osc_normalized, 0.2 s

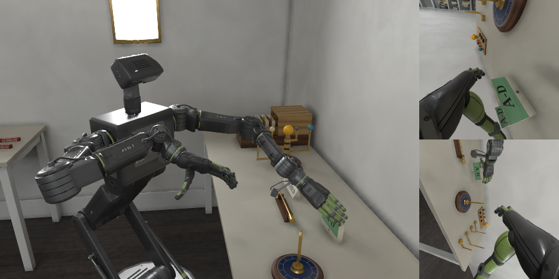R 493 -140 287, 61 -38 -69, 54 84 2, 96, tips 15 -36 106, 21 129 107, 4 131 108, -12 131 105, -31 124 85. L 716 288 97, 52 56 -65, -73 68 1, 96, tips 15 31 112, 21 -124 112, 4 -124 113, -12 -124 110, -28 -118 91. Base. Camera 1031 -800 803, -58 73 -37, 79 62 -1

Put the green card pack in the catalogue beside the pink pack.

[0.000, 0.000, 0.000, 0.000, 0.000, 0.000, -1.00, 0.000, 0.000, 0.000, 0.000, 0.000, 0.000, 0.000, 0.000, 0.000, 0.000, 0.000, 0.000, 0.000, 0.000, 0.000, 0.022, 0.057, -0.107, 0.004, 0.002, 0.008, -1.00, 0.000, -0.007, 0.006, 0.000, 0.013, 0.011, 0.000, 0.008, 0.006, 0.000, 0.017, 0.014, 0.000, 0.000, 0.000, 0.000, 0.000, 0.000]
